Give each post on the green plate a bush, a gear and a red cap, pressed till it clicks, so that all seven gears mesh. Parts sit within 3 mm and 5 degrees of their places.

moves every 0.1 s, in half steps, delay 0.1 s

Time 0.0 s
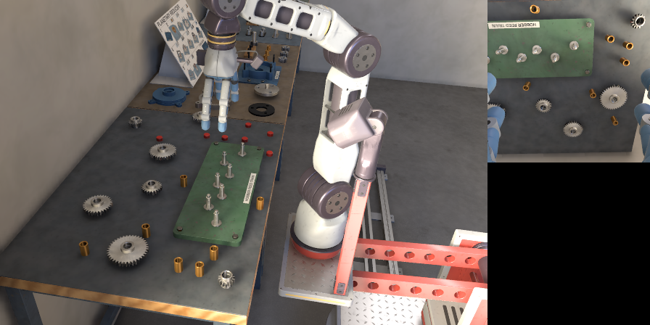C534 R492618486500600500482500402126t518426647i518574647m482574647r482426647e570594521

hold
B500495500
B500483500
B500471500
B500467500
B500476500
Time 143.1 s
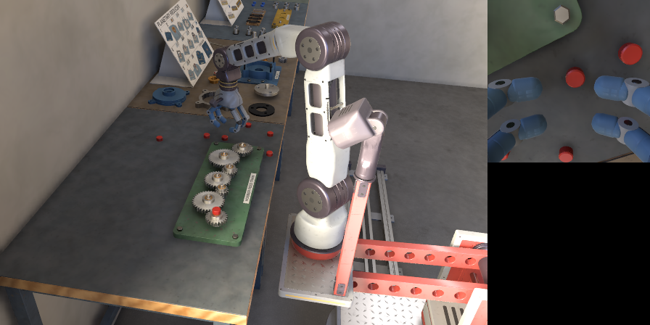C534 R494693599500600500418500557041t519472630i518528630m482528630r482472630e554596534

R501520508500502500500
hold
hold
hold
R500522500t500503500i500497500m500497500r500503500
R500540500t500505500i500495500m500495500r500505500
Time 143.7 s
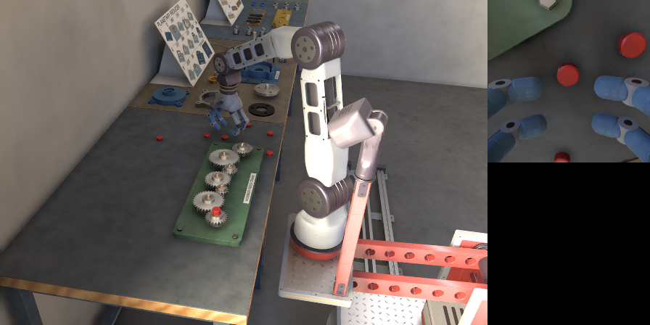C534 R495697601500600499419501559041t519472630i518528630m482528630r482472630e552597537

R500538502
R500522500t500503500i500495500m500495500r500505500
R500510500t500502500i500495500m500495500r500505500
Rt500502500i500495500m500495500r500505500
Rt500503500i500495500m500495500r500505500
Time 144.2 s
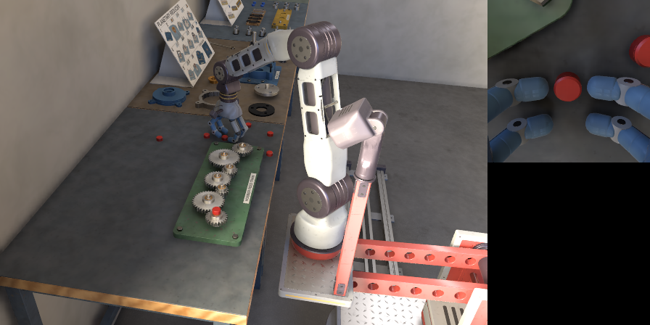C534 R495704601500600500419501559029t519477630i518522630m482522630r482478630e550598539

Rt500503500i500495500m500495500r500505500
Rt500504500i500495500m500495500r500505500
Rt500504500i500495500m500495500r500505500
Rt500499500i500501500m500495500r500505500
Ri500501500m500495500r500505500
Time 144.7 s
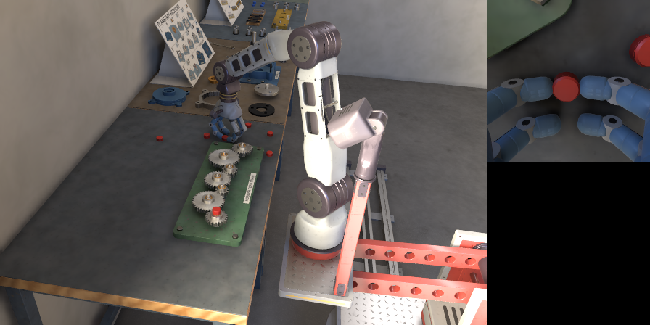C534 R495704601500600500419500559019t519481631i518516631m482514630r482486630e550598539

Rm500495500r500505500
Rm500495500r500505500
Rm500495500r500505500
Rt500503500i500499500m500498500r500502500
R500496498t500507498i500493497m500495497r500505497
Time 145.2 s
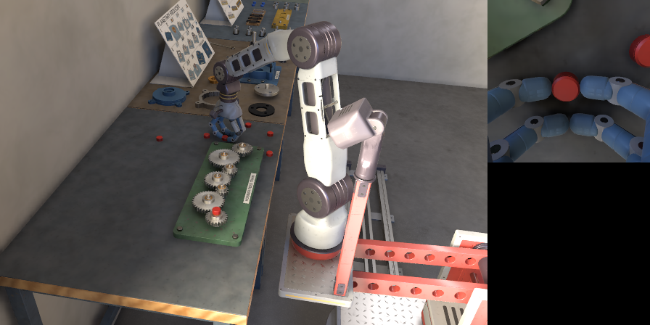C534 R495704601500600500419500559021t519479631i518517631m482507631r482493631e550598539

R499474494t500511496i500488494m500490493r500510493
R497452482t500512495i500484492m500487491r500513491
R495440454t500510495
R493440426500498500500t500510495i500484492m500487492r500513492
R493450408
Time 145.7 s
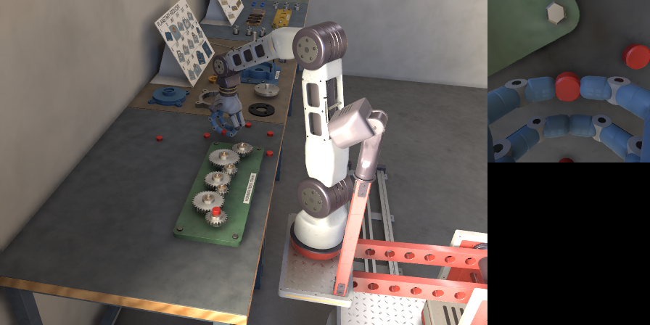C534 R494696596500600500419500559016t519484630i518516630m482506629r482494629e554596534

R492462400500498500500
R491474394
R490484392498498500500
R490492390
R492496390498498500500
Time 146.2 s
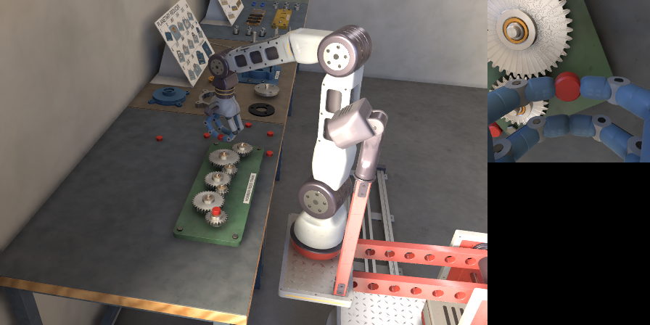C534 R492686569500600501418500557016t519484630i518516631m482506630r482494630e567594520

R492500390498496500500
R490500390
R490500390498498500500
R490500390498498500500
R490502390498498500500
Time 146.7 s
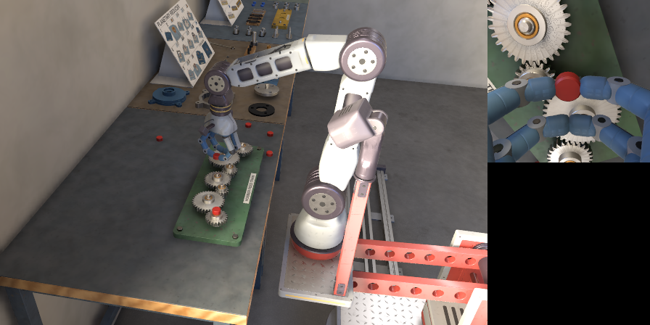C534 R490686539500600501416500555016t519484630i518516631m482506630r482494630e577595517

R490502390498498500500
R489500398498498500500
R491500410
R494502430
R495502450
